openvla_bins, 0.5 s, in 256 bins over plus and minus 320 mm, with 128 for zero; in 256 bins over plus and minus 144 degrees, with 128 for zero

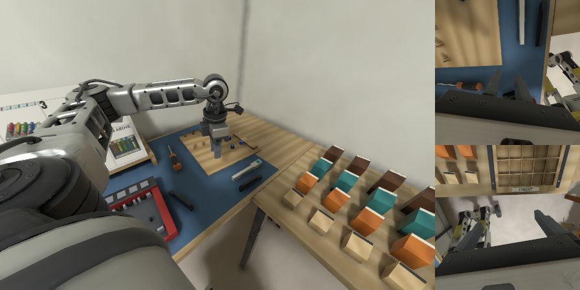R 475 259 2, 0 80 60, 77 39 -51, 110. L -7 21 497, 0 80 60, 30 57 -76, 30. Base. Head 40 37. Camera 455, 0 -80 -61

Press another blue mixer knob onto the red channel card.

128 128 128 128 128 128 255 142 110 152 128 160 152 68 128 128 128 128 128
